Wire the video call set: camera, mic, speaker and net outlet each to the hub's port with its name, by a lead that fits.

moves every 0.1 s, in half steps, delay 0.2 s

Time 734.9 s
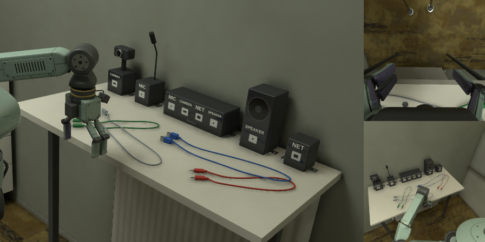C523 R448640528502600501422501563120e360603521

hold
R500494500
R500480500e500482500
R500464500e500464500
R500458500e500456500
R500462500e500458500
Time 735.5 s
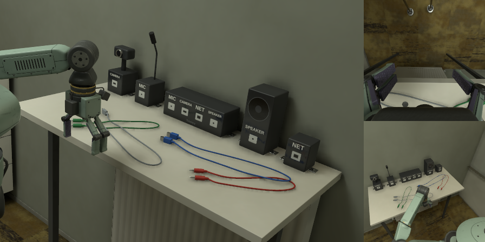C523 R448636528502600501422501563120e360599521

R500472500e498468501
hold
hold
hold
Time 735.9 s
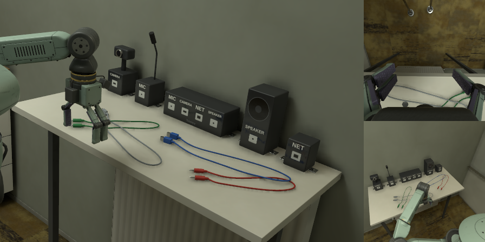C523 R448629528502600501422501563120e360592521

hold
hold
B501500500
B507502500
B519505500
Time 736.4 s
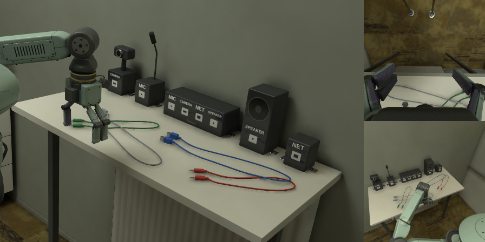C523 R448630528502600501422501563120e360592521

B531508500
B543510501
B551512501
B557514501
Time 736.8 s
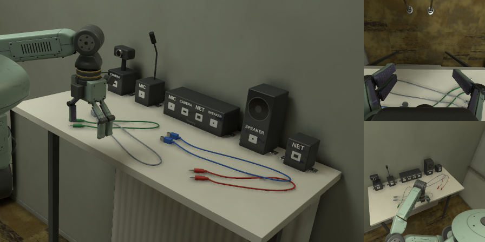C523 R452630540502600501422501563120e364592533

B560515500
B561516500
B560515501
B555514501
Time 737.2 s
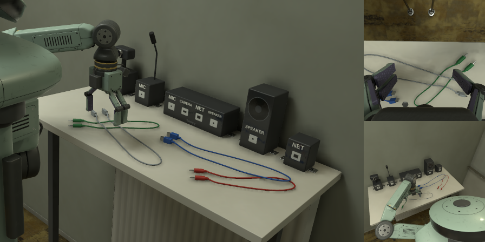C523 R460630565502600501422501563120e372592559

B547512501
B539510500
B526506500
B514503500
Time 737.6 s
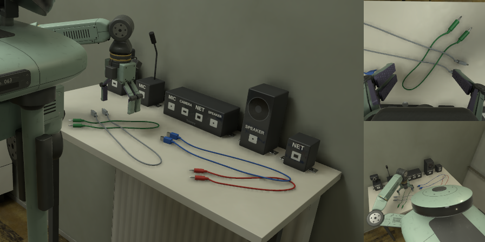C523 R466630587502600500422501563120e378592580

hold
hold
hold
hold
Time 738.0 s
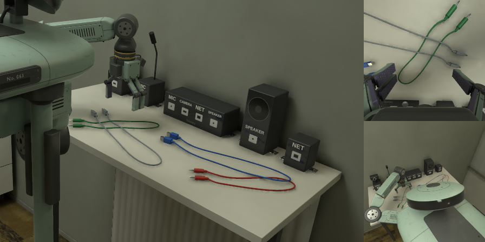C523 R467630590502600500422501563120e379592583

hold
R507488496
R520476491502504499460
R544480481511518494460
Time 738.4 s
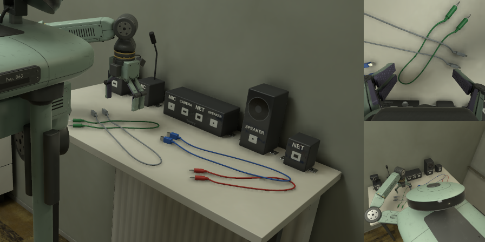C523 R467629590502600501422501563120e380592583

R563492473520536489460
R568498471529552486460
R565500474535560484460
R565500474532568488460
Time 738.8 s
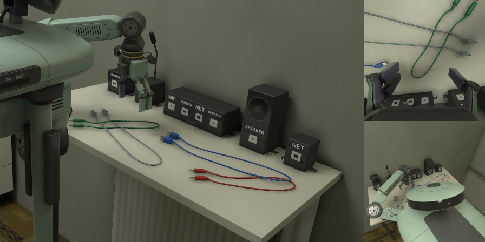C523 R479626585510599513439496579099e387590587

R565500473524570496460
R566502470513572506460
R564504471500572519460
R562508471490570528464
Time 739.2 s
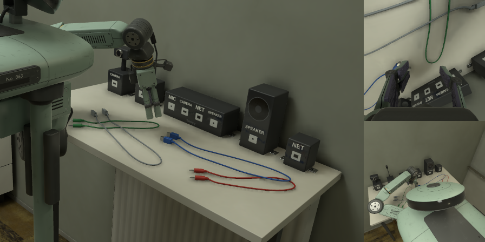C523 R493626579522595521487481597062e397592592

R556514471484564535500
R552520472485554530500
R551528475487542523500
R537530484492522513500
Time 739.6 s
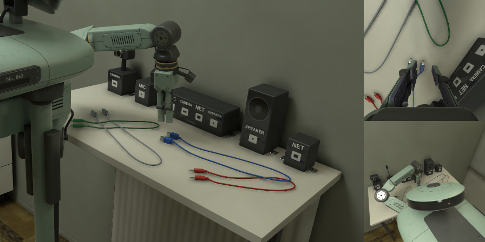C523 R506629573506600504537494593026e420593597

R522528491
R509518495
R503510497
hold
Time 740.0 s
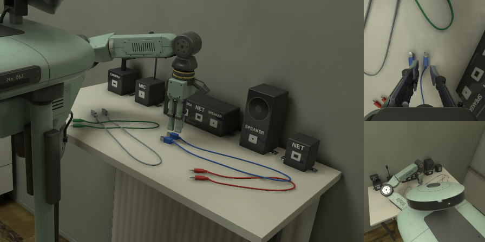C523 R512635570500600500546500589026e429596598

R500502500
hold
hold
hold
R497504497511502494494
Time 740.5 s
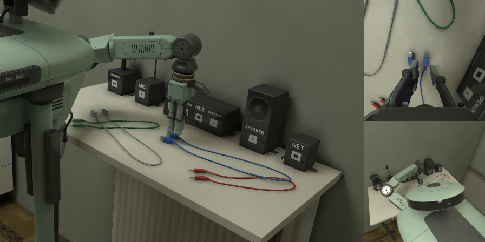C523 R512635570500600500546500589026e429596598

R495506491525502487500e484486495
R494506489537500479500e478476490
R494508489543498477500e477468487
R494512494532500483500
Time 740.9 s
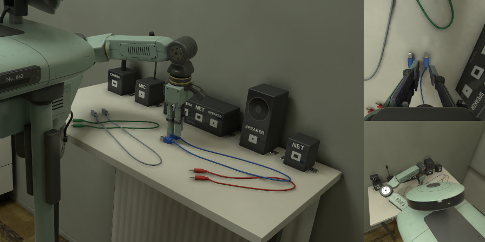C523 R511636568509598517546481587020e426593597

R497512497518500490500
R500510500507500496500
R501508502
R500510500
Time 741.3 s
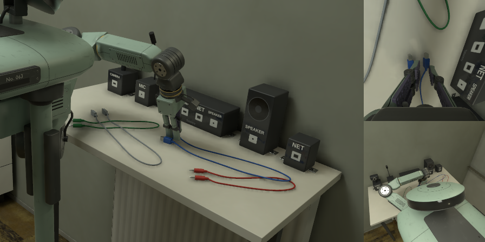C523 R511639567518593533543462582020e424590596

R500512500500500500500
R501510504507500496500e503506503
R504506507513500494500e506510506
R505508509511500494500e509518508
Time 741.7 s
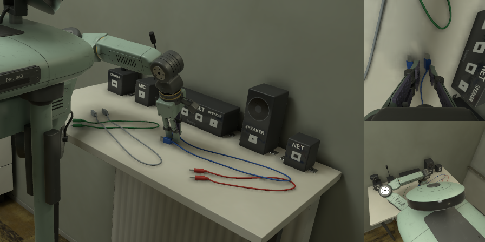C523 R511640568519591536543460581020e424590596

R506508511507500496500e507520508
R506508511504500499500e504514507
R505510509502500499496
hold
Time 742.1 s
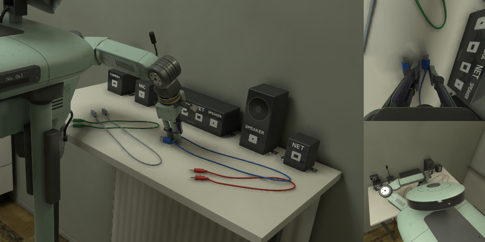C523 R512641570522588542541453578021e425593597

R501506502497500503500
R501506504486500509500
R505506509475500513500
R506506513470500516500
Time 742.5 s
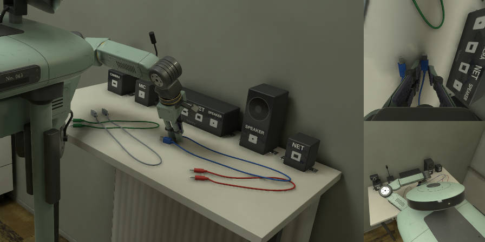C523 R512641571520590539542456579017e426594598

R506504513470500518500
R508506512472500518500
R508506510473500519500
R505504509475500519500
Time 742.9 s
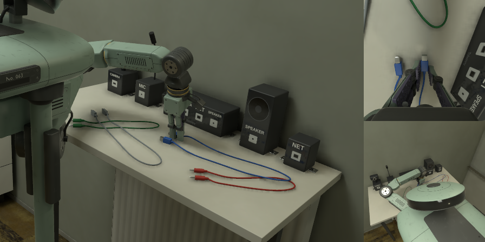C523 R514642574508598518546480587017e428599600

R504504507478498518500
R503504503487498511500
hold
hold
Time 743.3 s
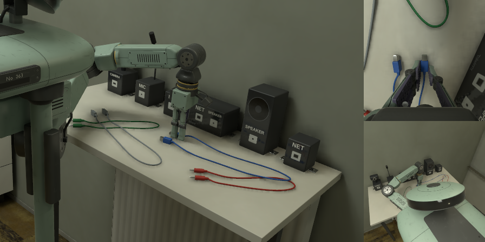C523 R515643575496600502546500589017e433602600

R500502500502500499491
R500502500502500499491
R500502500500500500491
hold
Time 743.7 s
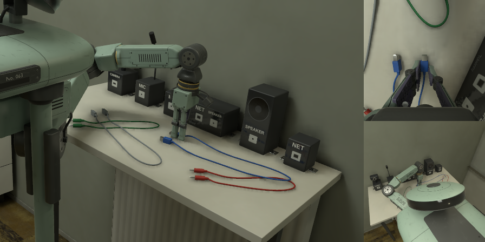C523 R515643575496600502546500589017e433602600

hold
hold
R500498500
R500484500502502499500
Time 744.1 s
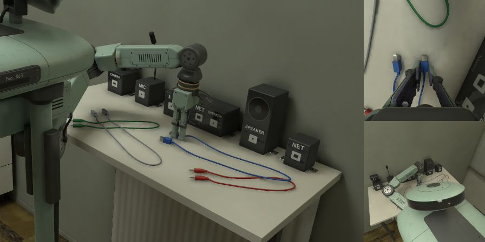C523 R515643575496600502546500589016e433602600

R501468502502506499500
R501466504502530499500e499478492
R504472505501558497500e494480494
R504478507501572496500e494498500
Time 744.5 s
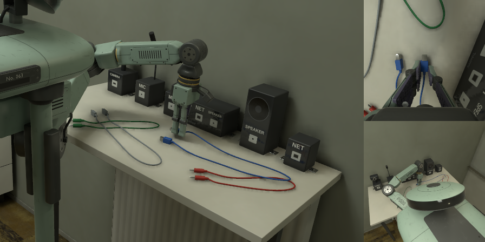C523 R515638575496600503555499583016e433599599

R503482510501576496500e497508503
R504488511501578497500e491494499
R504490513504578499500e496498499
R507492515504580501500e496498499
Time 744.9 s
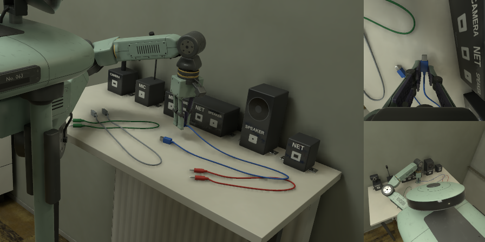C523 R516634577501600504591497541016e432598599

R508496516504580501500e495494497
R506496517503578501500e498502501
R506498517503580501500e501512504
R509502520505578503500e498500501
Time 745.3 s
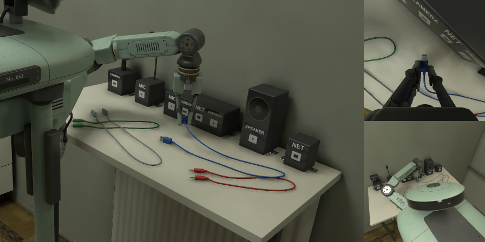C523 R517632581504600506599497483016e431598599

R511504522505568503500e499494498
R513506521503546501500
R515510520502520499500
R512508517
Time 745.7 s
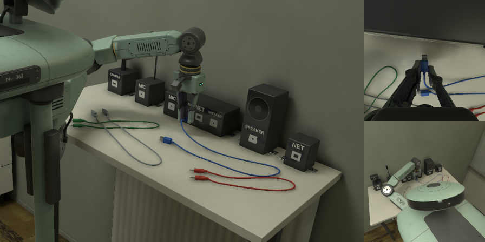C523 R519633585505600506579499439016e432599599

R508504510
R503502503500500500500
hold
hold
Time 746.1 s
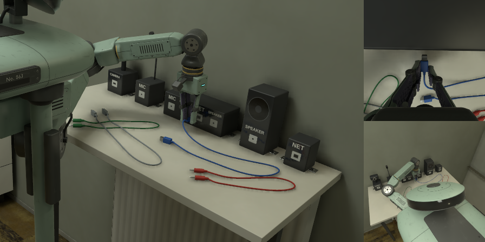C523 R521634588506600506578499437016e433600600

R500500500
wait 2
R504500505
R508498510501500502500
R510500511
R507500508
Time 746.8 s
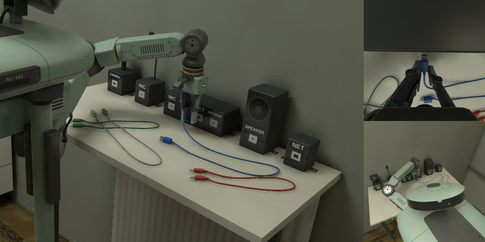C523 R522634589505600506578500437016e434600600

R507500508
R507500508
R508500510
R508498512
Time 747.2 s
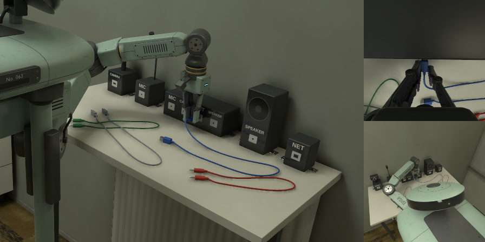C523 R524634590505600506578500437016e435600599

R509498514
R508498512
R511500515
R514500517
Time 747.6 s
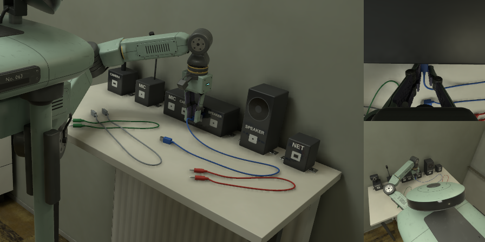C523 R525634592504600505578500437015e437600599

R512500517
hold
hold
R504500505
R500500500
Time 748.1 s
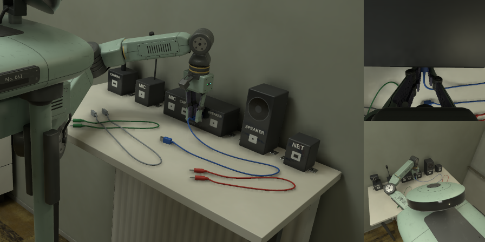C523 R525634592503600505578500437015e438600599

R497500499
hold
hold
R497498499500500500510
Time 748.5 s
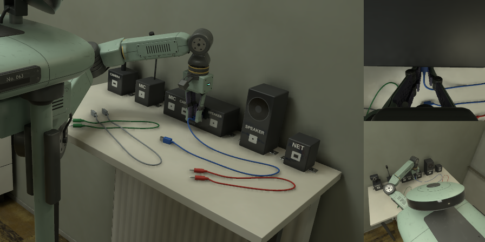C523 R525634592505600506578500437015e437600599

hold
hold
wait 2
R500500500
hold
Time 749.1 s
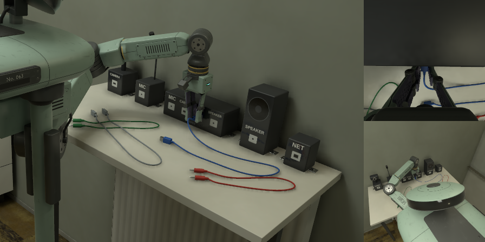C523 R525634592505600506578500437024e436600599

hold
R499492498
R497476497
R491464486501488496500
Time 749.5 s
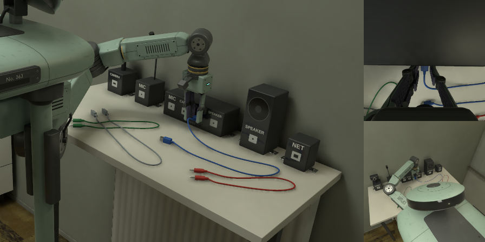C523 R525634592505600506578500437026e436600599

R484464471503466489500
R479472463503446484500
R479484461501434479500
R480492464496430476500
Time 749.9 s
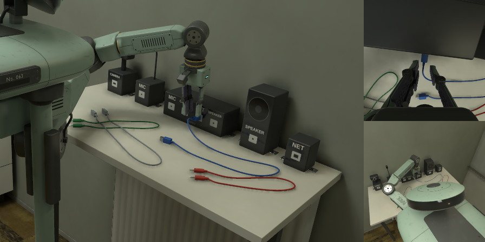C523 R522627587510599510590495456026e432595598

R482498464493428477500
R482500464490428482500e471488495
R481502462486426488500e486504502
R480504464481428494500e498502501
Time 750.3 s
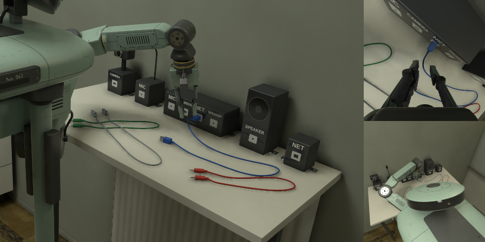C523 R518626579520597515597479509026e422591596

R479506463477426501500
R479506463477428507500e514492498
R479510463477428514500e524502503
R480518464480434515500e520496498
